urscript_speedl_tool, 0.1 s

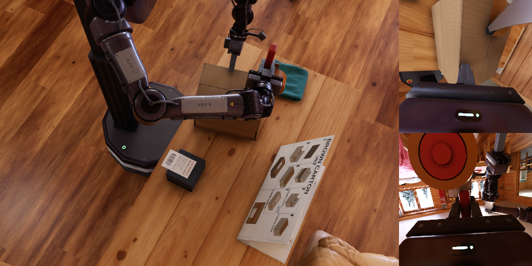R 233 1223 823, 23 26 94, -97 -4 25, 22. L 128 1411 930, -15 81 -56, -20 -58 -79, 0. Base. Camera 1624, 0 91 42, 100 0 0

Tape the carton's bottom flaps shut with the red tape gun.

speedl(in_tool([0.000, 0.020, 0.002, 0.00, 0.00, 0.00]), a=5) # right
rq_move(227) # right
speedl(in_tool([0.000, 0.000, 0.000, 0.00, 0.00, 0.00]), a=5) # left
rq_move(246) # left
set_base([0.000, 0.000, 0.00])
